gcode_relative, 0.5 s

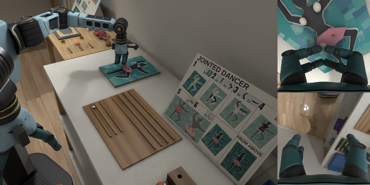R 562 -91 300, 0 0 -100, 0 100 0, 112, tips 19 -66 131, 19 66 131, -19 66 131, -19 -66 131. L 183 650 38, 0 0 -100, 50 -87 0, 4, tips 19 9 110, 19 -11 110, -19 -6 108, -19 7 108. Base. Camera 918 -184 711, -47 63 -62, 80 61 2

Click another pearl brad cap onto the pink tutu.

T2 G91 G1 X0.8 Y-0.4 Z-11.2 A0.0 B0.0 C0.2 S0.0
